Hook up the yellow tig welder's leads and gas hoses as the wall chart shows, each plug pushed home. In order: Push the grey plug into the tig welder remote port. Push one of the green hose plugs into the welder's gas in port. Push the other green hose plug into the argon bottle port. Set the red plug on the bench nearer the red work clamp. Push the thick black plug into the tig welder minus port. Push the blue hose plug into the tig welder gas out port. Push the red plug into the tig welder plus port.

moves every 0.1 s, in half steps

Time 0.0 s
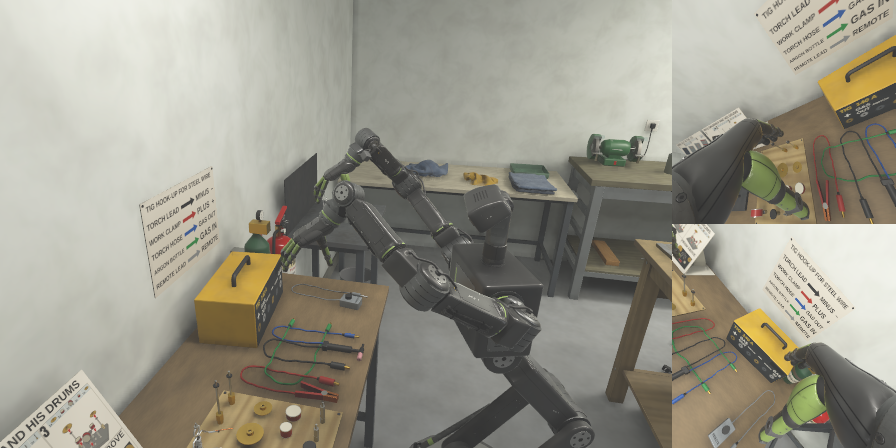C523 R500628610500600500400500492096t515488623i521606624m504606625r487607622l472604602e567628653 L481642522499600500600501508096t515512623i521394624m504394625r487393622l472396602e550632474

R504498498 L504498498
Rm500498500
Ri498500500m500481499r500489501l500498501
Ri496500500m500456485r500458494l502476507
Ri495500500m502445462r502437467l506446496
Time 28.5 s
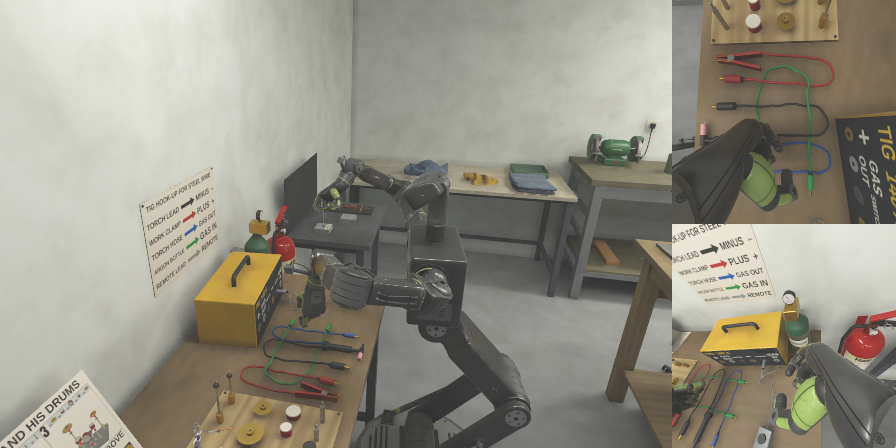C523 R492658657497568427408526529015t517526607i517569607m507544574r490540566l479539559e574658718 L470710566462572558490434575015t517474606i517432608m506457574r490460566l479461560e509643489

L498506514485568501500e495502507
L498504514483568502500e492502511
L499506516482568504500e489504514
L499508516482566509500e488502517
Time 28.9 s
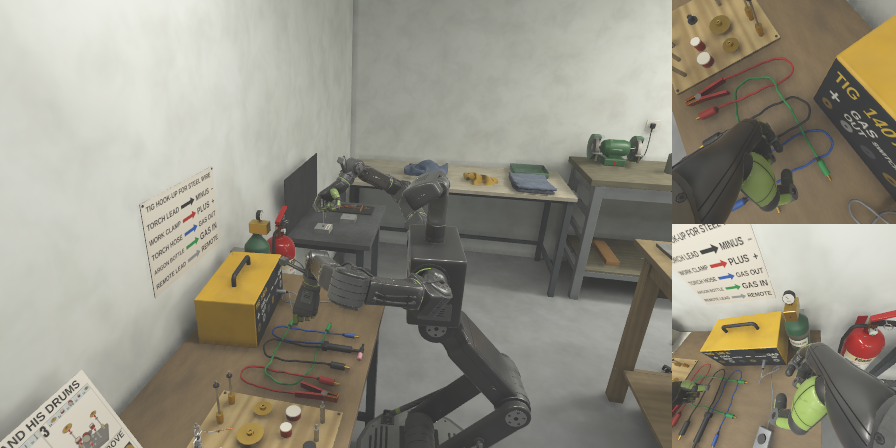C523 R492658657497568427408526529015t517526607i517569607m507544574r490540566l479539559e574658718 L470712570492579560530444577015t517474606i517432608m506457574r490460566l479461560e507643491

L499508516481566512500e488502517
L499508516482566513500e490500516
L502508517483564515500e492498515
L502510517485564519500
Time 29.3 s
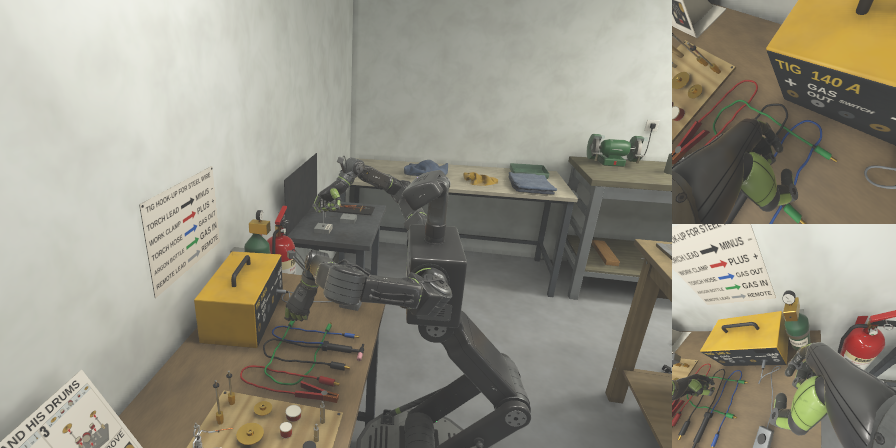C523 R492658657497568427408526529015t517526607i517569607m507544574r490540566l479539559e574658718 L471715573511587548569459560015t517474606i517432608m506457574r490460566l479461560e505643495

L502510517486564522500
L500510518487562524500
L495510518491562527500
L486510518494562528500e499510494
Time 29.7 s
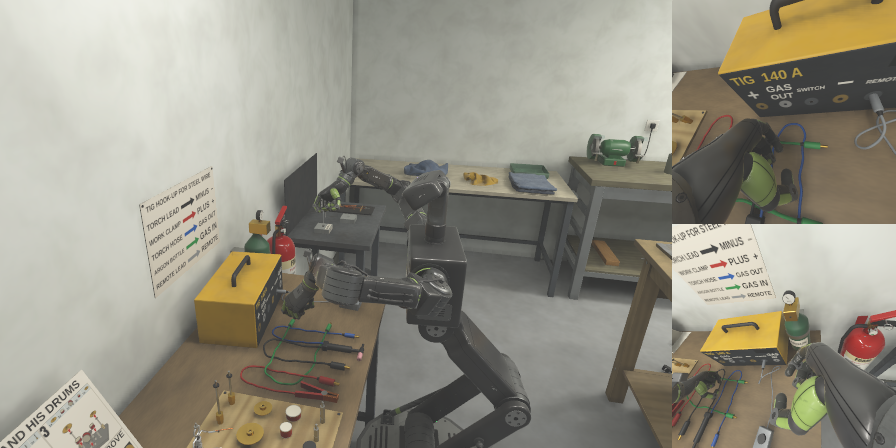C523 R492658657497568427408526529015t517526607i517569607m507544574r490540566l479539559e574658718 L470717577514594532595478523015t517474606i517432608m506457574r490460566l479461560e504645495

L476512519496562529500e499516489
L470520521500558527500e495524494
L472532525501552524500
L483538524502532517500
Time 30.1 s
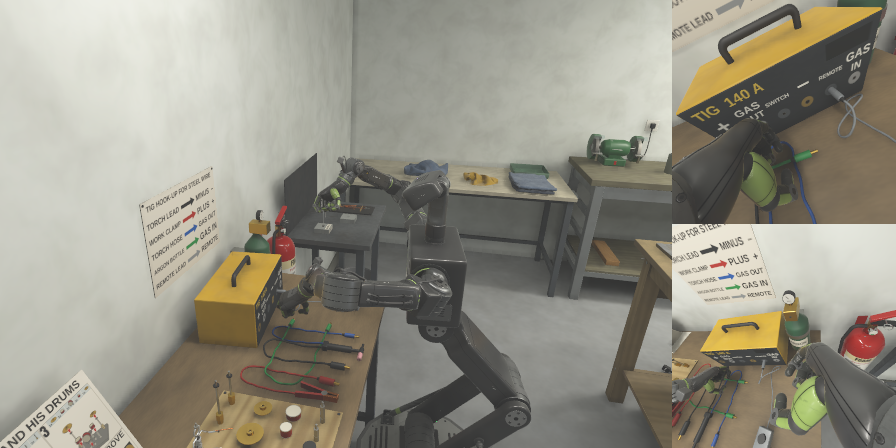C523 R492658657497568427408526529015t517526607i517569607m507544574r490540566l479539559e574658718 L464722582508597525598497481015t517474606i517432608m506457574r490460566l479461560e503650495

L494538519501512506500
L498524510
hold
hold
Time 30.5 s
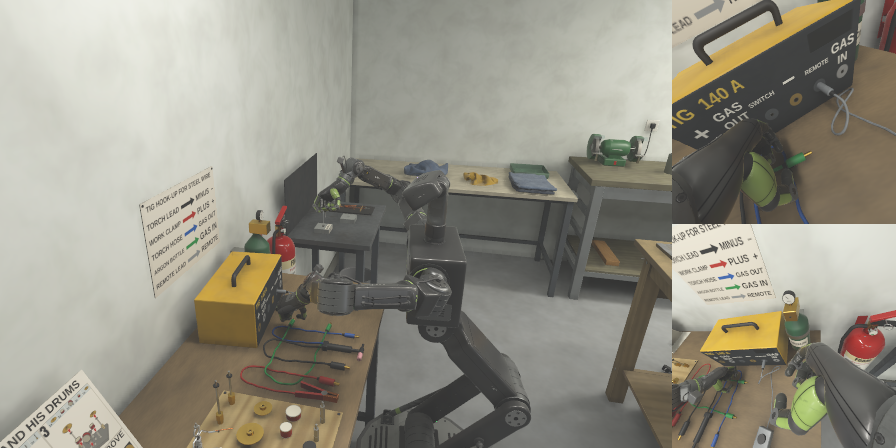C523 R492658657497568427408526529015t517526607i517569607m507544574r490540566l479539559e574658718 L463728585506597524597500476015t517474606i517432608m506457574r490460566l479461560e500653497

L504498498
hold
hold
R501498497 L501498497
R502498495 L500498496
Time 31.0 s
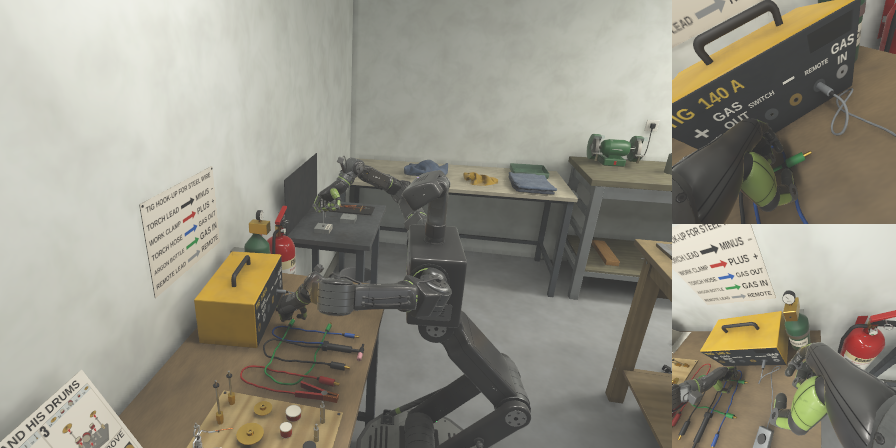C523 R492658657497568427408526528015t517526607i517569607m507544574r490540566l479539559e574658718 L463728585506597525597500476015t517474606i517432608m506457574r490460566l479461560e500653497

hold
hold
hold
L495516509
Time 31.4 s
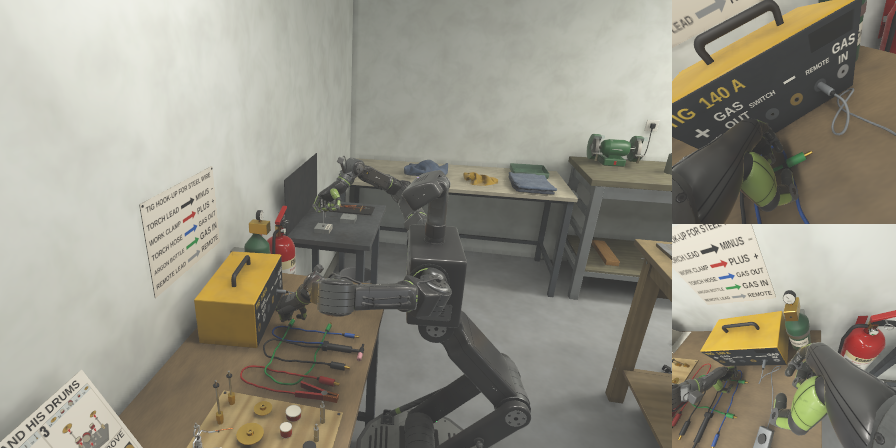C523 R492658656497568427408526529015t517526607i517569607m507544574r490540566l479539559e574658718 L463728584506597525597500476015t517474606i517432608m506457574r490460566l479461560e500653497

L489534519501500502500
L492542515
L496538506
L500530500
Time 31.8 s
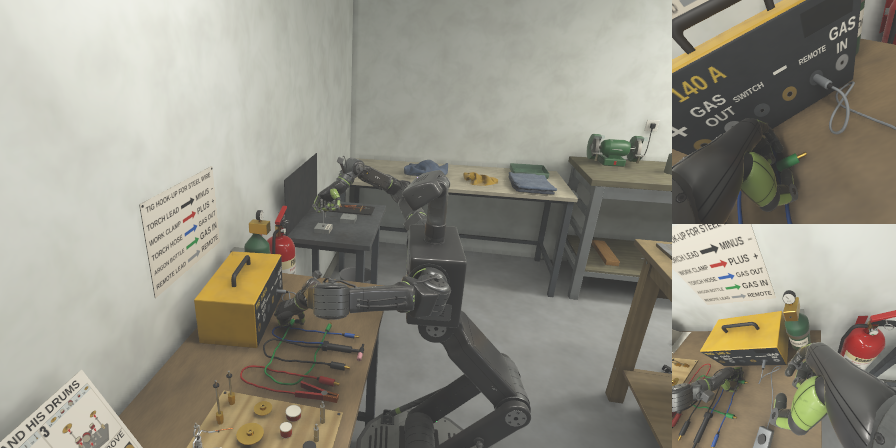C523 R492658657497568427408526529015t517526607i517569607m507544574r490540566l479539559e574658718 L461736588506597525597500476015t517474606i517432608m506457574r490460566l479461560e497659500

R503496496 L502520499
L503510496
hold
Lt500501500
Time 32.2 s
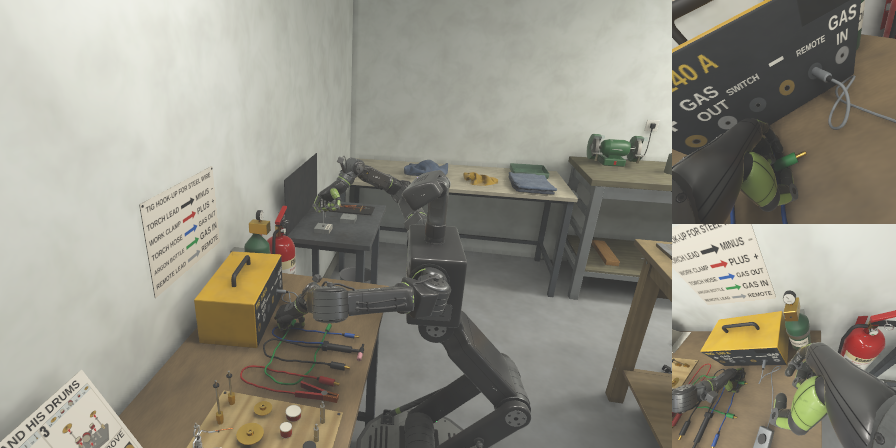C523 R492658656497568427408526529015t517526607i517569607m507544574r490540566l479539559e574658718 L461739588506597525597501476015t517474606i517432608m506457574r490460566l479461560e496661501

hold
hold
L501504497t500501501
L501506497
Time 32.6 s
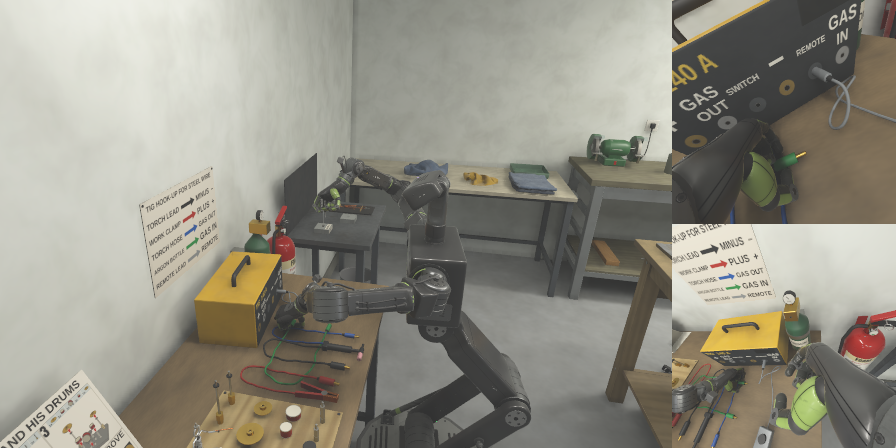C523 R492658656497568427408526529015t517526607i517569607m507544574r490540566l479539559e574658718 L461739588506597525597501476015t517474606i517432607m506457574r490460566l479461560e496662501

hold
Lm500500501
Lt500501502
hold
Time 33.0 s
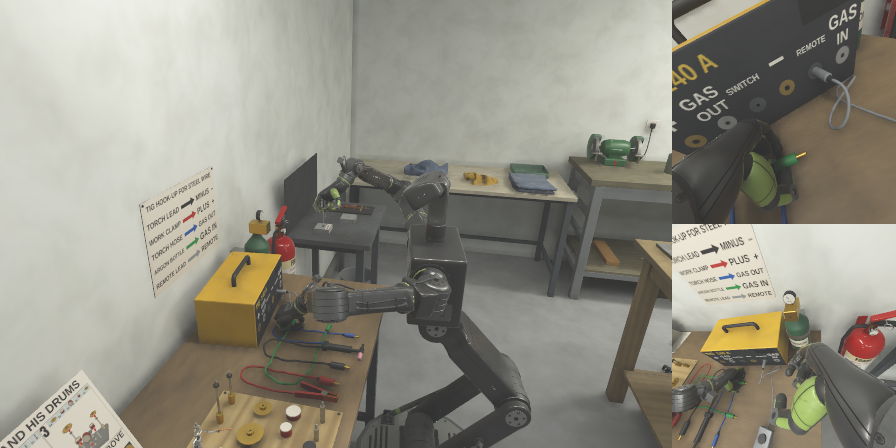C523 R492658656497568427408526529015t517526607i517569607m507544574r490540566l479539559e574658718 L461739588506597525597501476015t517474606i517432607m506457574r490460566l479461560e496662501

Li500500501
Lt500496501i500504501
L504504498i500505500
Lt500495500
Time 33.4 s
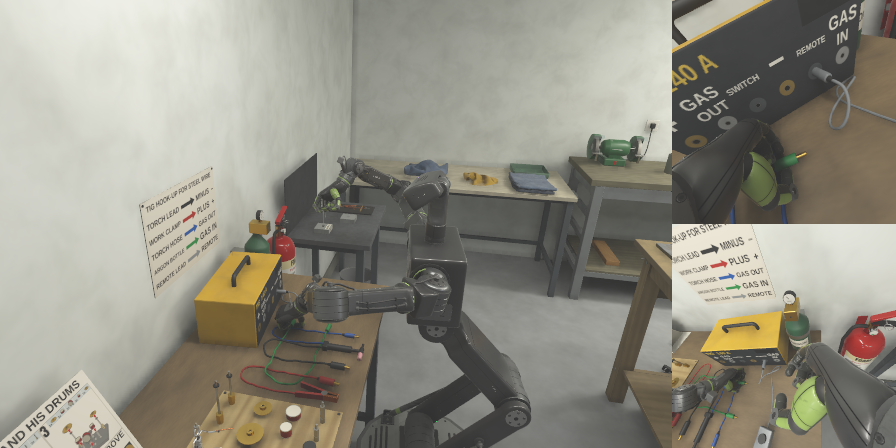C523 R492658656497568427408526529015t517526607i517569607m507544574r490540566l479539559e574658718 L461739588506597525597500476012t517473606i517435608m506457575r490460566l479461560e496661501

L501504497i500505500
Li500505500
Lt500503500i501505500
Li501505500
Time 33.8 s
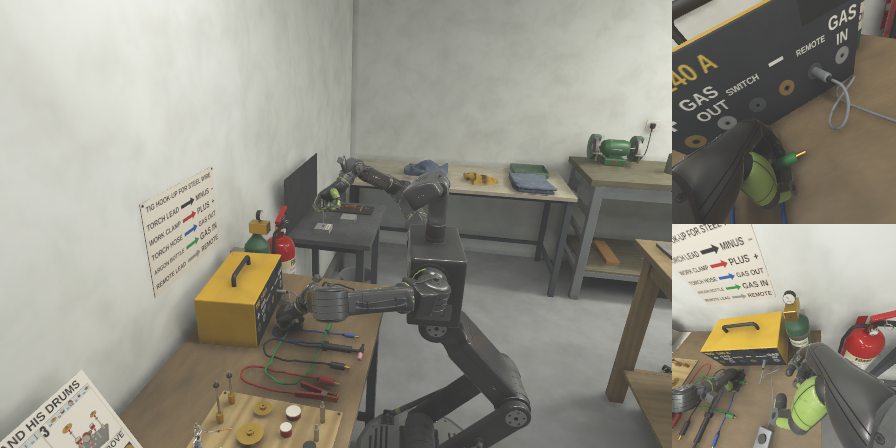C523 R492658656497568427408526529015t517526607i517569607m507544574r490540566l479539559e574658718 L461739588506597525597501476007t518471606i518440608m506457575r490460566l479461560e496661501

Li501505500
Li500504501
Li500504501
Li500504500
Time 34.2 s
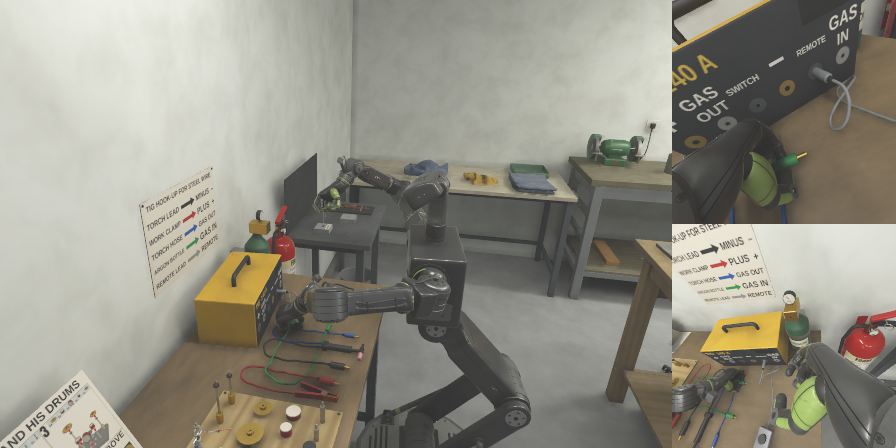C523 R492658656497568427408526529015t517526607i517569607m507544574r490540566l479539559e574658718 L460739588505597525597501476008t517473606i519445608m506457575r490460566l479461560e496662501

Lt500496500i501504498m500500499
Lt501486495i502511492m500500497r500500497l500499498
Lt502477490i504518486l501500497
Lt502478488i504520483m500500497r500500497l501500497
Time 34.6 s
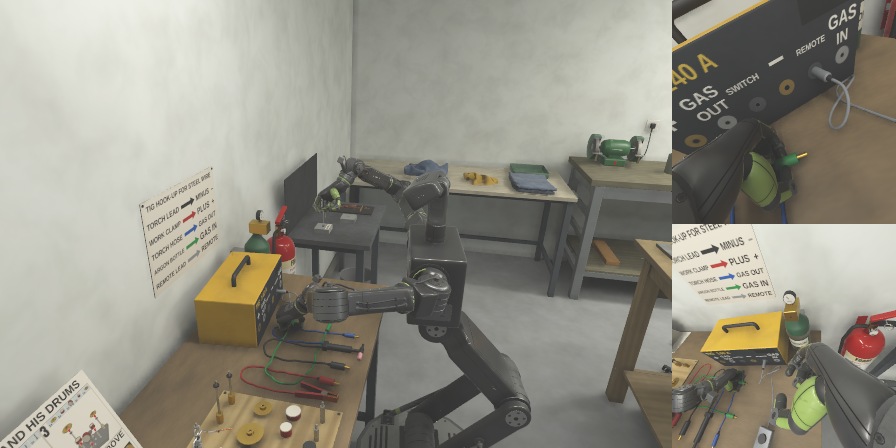C523 R492657656497568427408526529015t517526607i517569607m507544574r490540566l479539559e574658718 L461739588506597525597501476002t518469606i520446607m506457572r490460564l479461558e496662501

Lt502477487i504524481m500500497r500500497l501499498
L502494495504500498500t503478487i505524482m500500497l501500498
L502474490510500497500m500500497r500500497l500500498e512488479
L502452486516500497500m500500497r500500497l500500498e522478463
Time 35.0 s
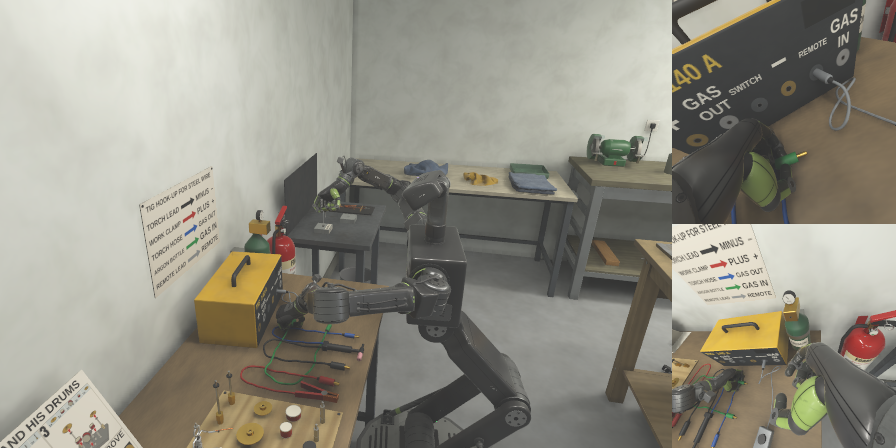C523 R492658657497568427408526528015t517526607i517569607m507544574r490540566l479539559e574658718 L461737587507596528597500476001t518467606i519445609m506456569r491460561l479460555e497661499

L505436478522500496500t502484489i505521484m500500497l500500498e532476451
L504428467526498494500t501488493i504518488m500500497r499499497l500499498e542480437
L503426452532492493500t500493495i503515490m500500497l500499498e556494419
L501426439539488492500i503516490m500500497r500499498l500499498e567504414
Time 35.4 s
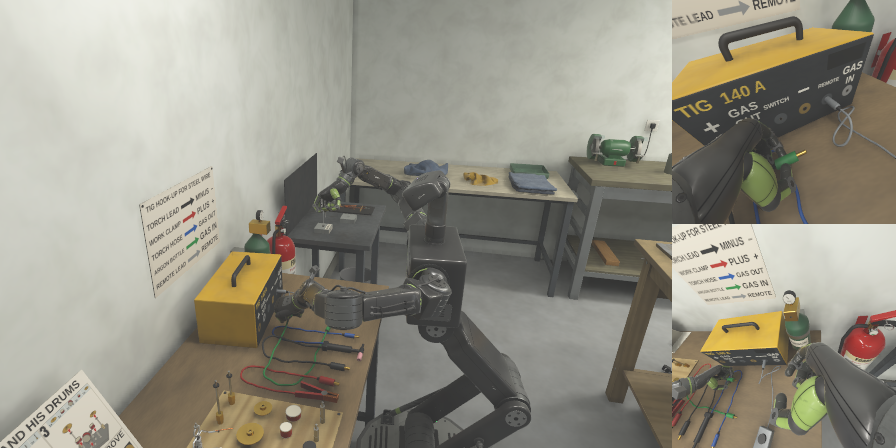C523 R492658656497568427408526528015t517526607i517569607m507544574r490540566l479539559e574658718 L461723581509588546598501478001t518467607i518444610m507456565r490459557l479459552e506657485

L499428431541488493500t500492494i504517488m500499498r500499498e575508416
L499430429539488494500t500491494i503518488l500499499
L499432431538486495500t500492495i503517489m500499499r499498499
L498430432538486495500i503516489
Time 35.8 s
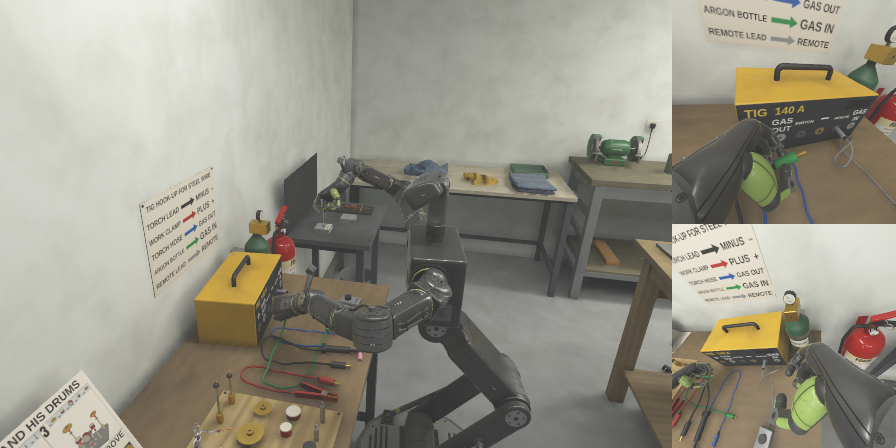C523 R492658656497568427408526528015t517526607i517569607m507544574r490540566l479539559e574658718 L461707568507571570599502489002t518467606i519444610m507455563r490458556l478458551e523660468

L495432431534484497500
L492434430530484498500
L492436430529484499500
L491436428528484502500
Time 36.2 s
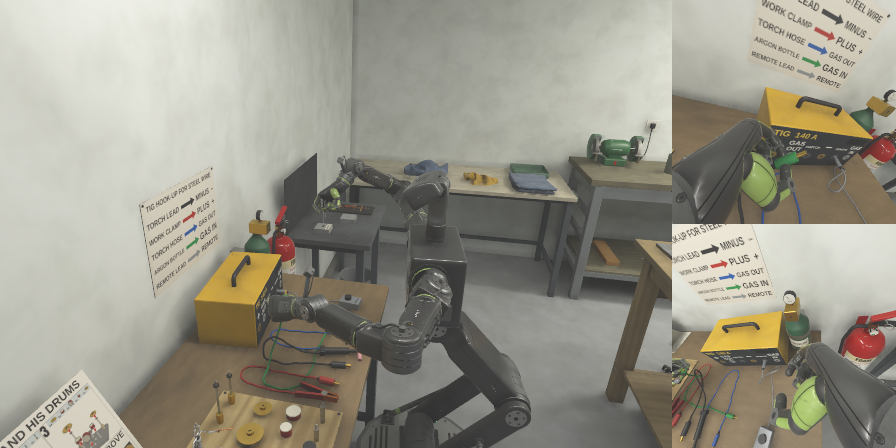C523 R492658656497568427408526528015t517526607i517569607m507544574r490540566l479539559e574658718 L459692553499552586600502501002t517467607i519444610m507455562r490457556l478458551e539666459

L491436428527484500500
L491438428525482501500
L492442426523482502500
L495446422523480502500
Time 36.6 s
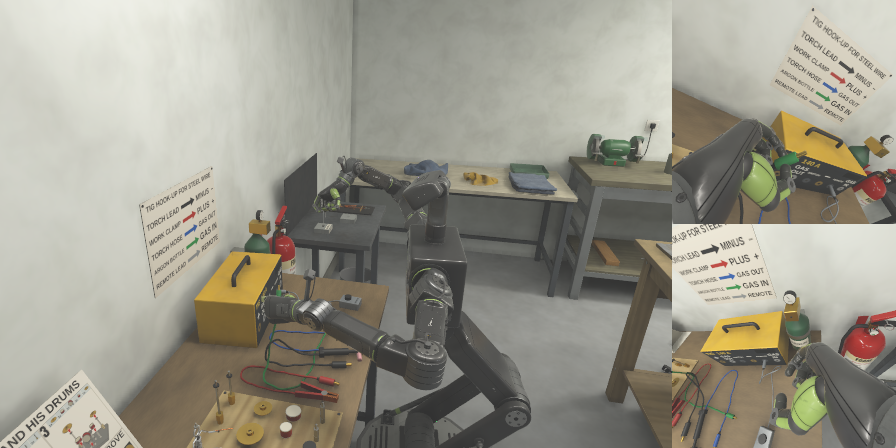C523 R492658656497568427408526528015t517526607i517569607m507544574r490540566l479539559e574658718 L457679538486535593599501514002t517467606i519444610m507455562r490457556l478458551e551672455

L498452419521480503500
L499458416518480505500
L500462413516480505500i503517488e547536497
L501464412516478505500t502489493i504520486
